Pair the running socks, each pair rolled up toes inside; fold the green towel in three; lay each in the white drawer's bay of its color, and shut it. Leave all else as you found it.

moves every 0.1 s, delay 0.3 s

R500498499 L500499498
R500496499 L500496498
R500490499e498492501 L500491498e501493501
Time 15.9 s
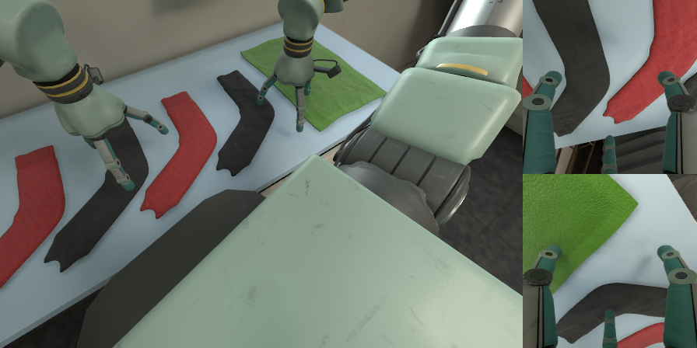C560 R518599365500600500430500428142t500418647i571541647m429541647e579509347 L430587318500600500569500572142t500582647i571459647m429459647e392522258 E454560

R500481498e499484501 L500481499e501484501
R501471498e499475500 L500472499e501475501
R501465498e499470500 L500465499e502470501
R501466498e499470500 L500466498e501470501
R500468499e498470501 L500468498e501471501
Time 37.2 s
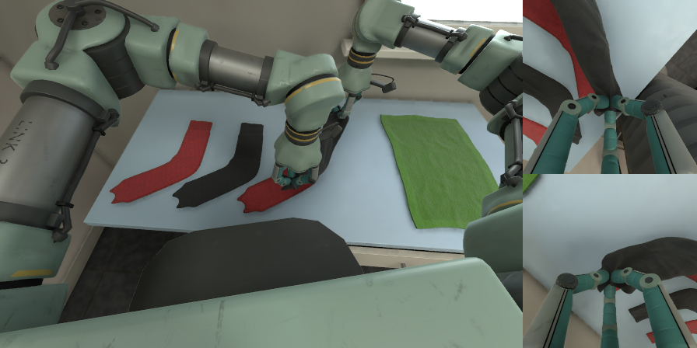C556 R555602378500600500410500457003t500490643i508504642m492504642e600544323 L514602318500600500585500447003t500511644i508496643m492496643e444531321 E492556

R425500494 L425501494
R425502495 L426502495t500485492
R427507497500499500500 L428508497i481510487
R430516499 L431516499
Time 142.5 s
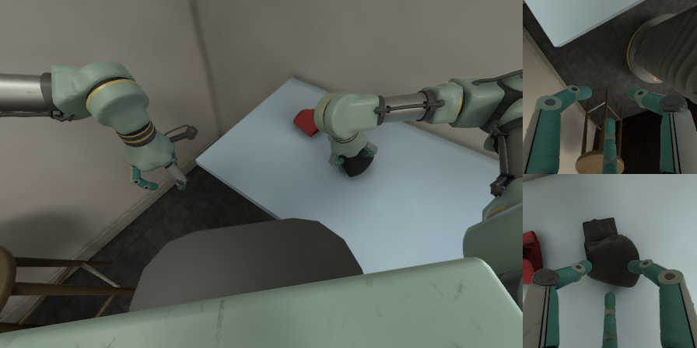C556 R565616351549582532514529405061t500462647i533519647m467520646e605552321 L442607322499600500586500448060t500538647i533481647m467481647e380531294 E492556

R502514499t500505500i496497500m504497500
R503508500t500509500i493495500m507495500
R502505500t500505500i496497500m504497500
R502503501t500508500i493496500m507496500
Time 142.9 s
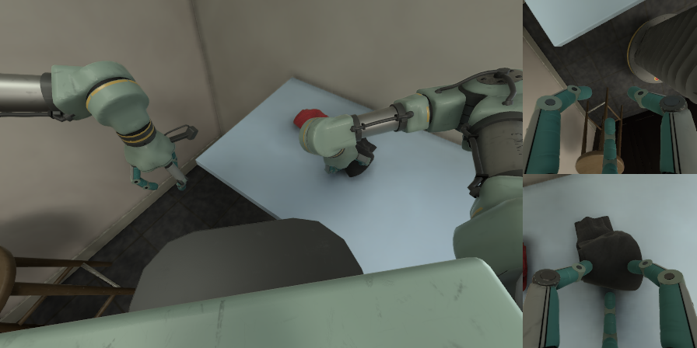C556 R566624350558574533511533406058t500464647i532519647m468519646e597555325 L442607322499600500586500448060t500538647i533481647m467481647e380531294 E492556

R502502500i491495500m509495500
R503502500t500509500m510494500
R503502500t500511500i490494500m510494500
R503502500t500506499i494497498m505497498
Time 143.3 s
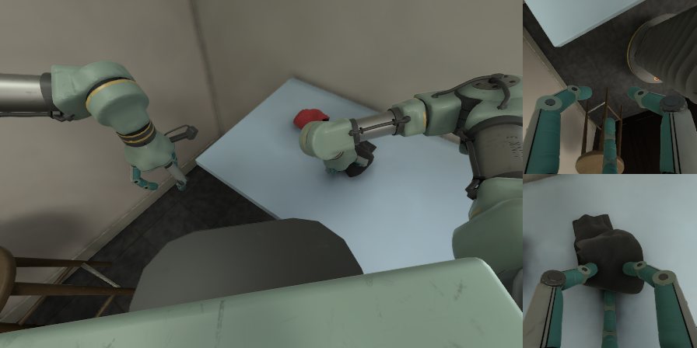C556 R566626351558574533511533406042t500472647i526514647m474515647e597557325 L442607322499600500586500448060t500538647i533481647m467481647e380531294 E492556

R503502501t500511496i487493494m512494494
R503502501t500514493i482490490m517491490
R503503501i485491492m515492492
R503503500t500509496m511494495
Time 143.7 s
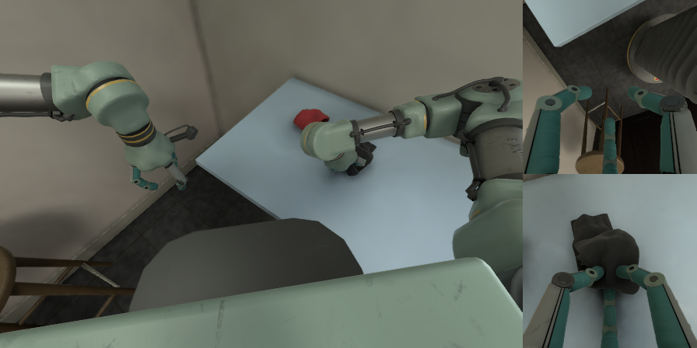C556 R567627351558574533511533406021t500481646i516509646m484509646e598558325 L442607322499600500586500448060t500538647i533481647m467481647e380531294 E492556

Ri488494494
hold
hold
Rt500509496m511494494
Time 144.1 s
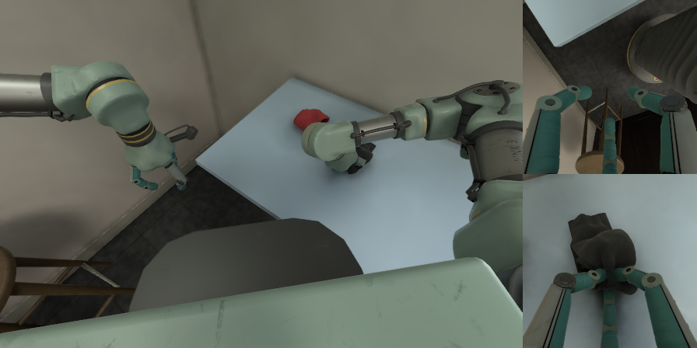C556 R568629352558574533511533406010t500487644i512506644m489506643e598559324 L442607322499600500586500448060t500538647i533481647m467481647e380531294 E492556

hold
R501498500500500501500
R503489502497498506500
R505480504493496511500i487493493
R509473507490495515500
R512470510489494517500
R514471513489493518500m512494494
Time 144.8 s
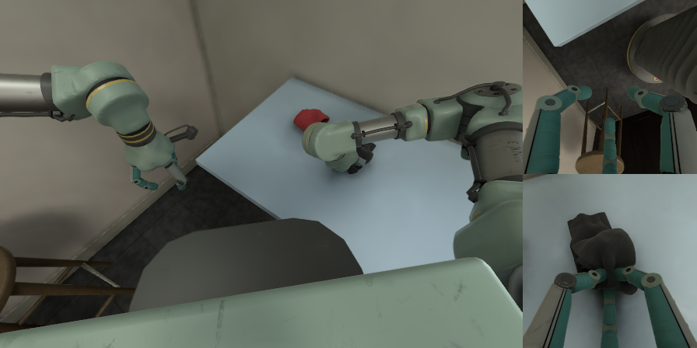C556 R568628352557575533511533406010t500487645i512506644m489506644e600559323 L442607322500600500586500448060t500538647i533481647m467481647e380531294 E492556

R515474515489493519500
R516477517488493518500
R518480519488493518500
R519483520487492518500t500509496
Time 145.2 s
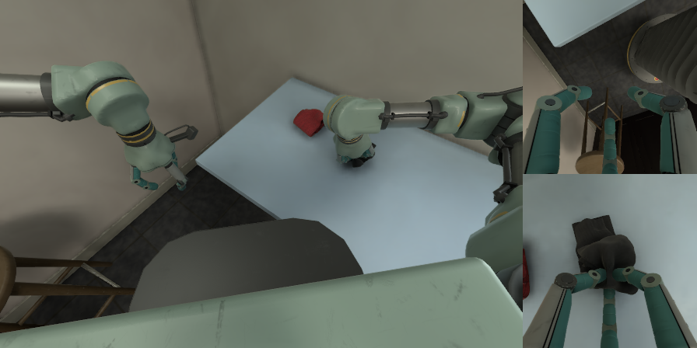C556 R571621354542587527511524404010t500487645i511506644m489505644e611557316 L442607322499600500586500448060t500538647i533481647m467481647e380531294 E492556

R520487521487492518500
R520491521487492517500m512494493
R520495521487493517500t500510495
R519498521487493516500
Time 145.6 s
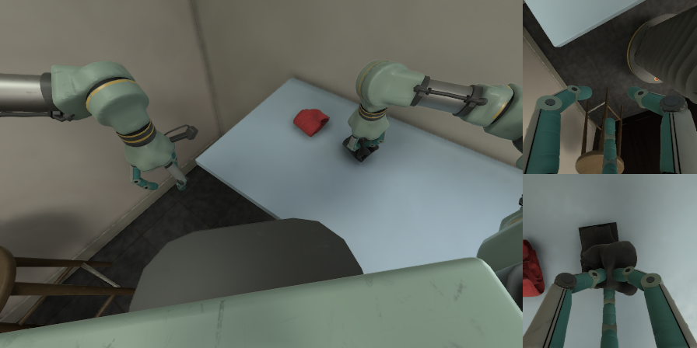C556 R575615360523596517514514402010t500487645i511506644m489505644e618555308 L442607322499600500586500448060t500538647i533481647m467481647e380531294 E492556

R519502520486493516500
R517505519486493516500
R517509518485493516500
R515512516485493515500
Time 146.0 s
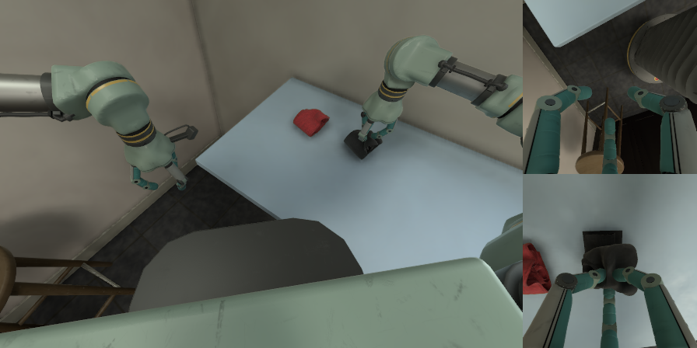C556 R581614366505600504520503402009t500487645i511506644m489505644e620555307 L442607322499600500586500448060t500538647i533481647m467481647e380531294 E492556

R513515515485493515500
R511517512486493513500
R509518510486494512500
R506515505489495510500
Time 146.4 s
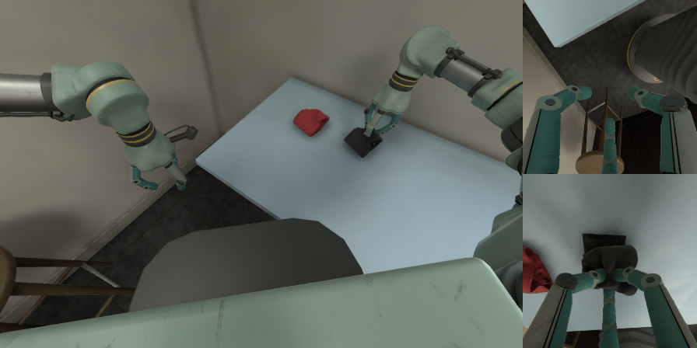C556 R586616372488599488528491404009t500487645i511506644m489505644e615558311 L442607322499600500586500448060t500538647i533481647m467481647e380531294 E492556

hold
R501504499
hold
hold
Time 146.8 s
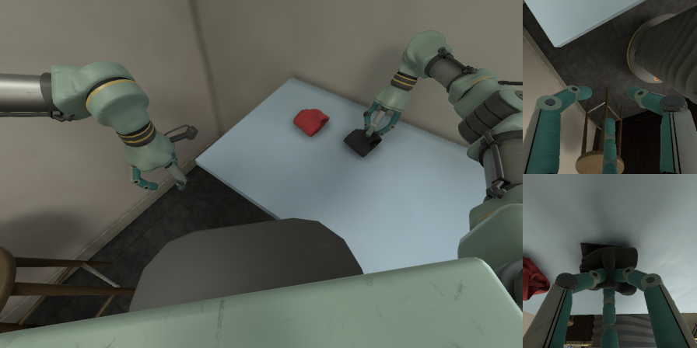C556 R589622375476593472536481409009t500487645i510506644m489505644e602561321 L442607322499600500586500448060t500538647i533481647m467481647e380531294 E492556

hold
hold
Rt500506497i491494495m510496495
Rt500493500i504502500m497503499
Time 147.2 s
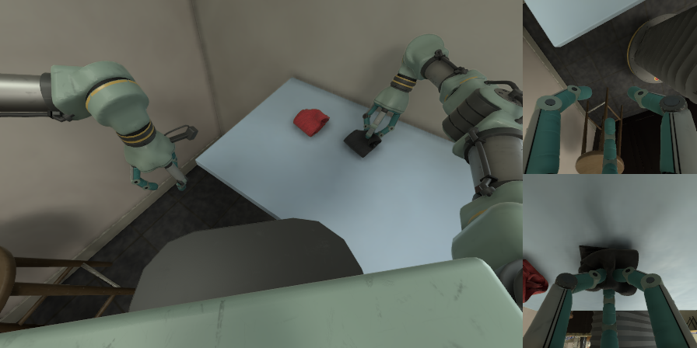C556 R589623375474591469538480409009t500487645i510506644m489505644e599562323 L442607322499600500586500448060t500538647i533481647m467481647e380531294 E492556

Rt500479502i518510503m483511502
Rt500475502i523513503m478514502
Rt500479501i521512502m479513502
Rt500490500i511507500m489507500
Rt500497500i504502500m496502500
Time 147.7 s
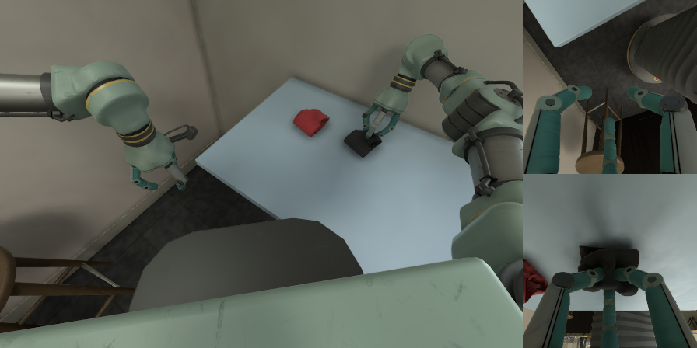C556 R589623375474592469538480409020t500480645i515508645m485508645e599562323 L442607322499600500586500448060t500538647i533481647m467481647e380531294 E492556

hold
R499495498501500498500
R498489497505500496500
R498480497510500492500
